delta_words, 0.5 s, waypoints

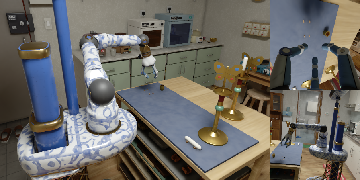R 124 472 1237, 30 94 17, 95 -31 4, 46, tips 0 -31 147, 27 15 147, -27 15 147. Base. Camera 1410, 1 43 90, 100 -2 0

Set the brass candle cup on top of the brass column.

R right 80 down 56 away 74 tipnear 6 ccw 27 tipright 8 close 1t500501500i500500500m500501500 B500500500
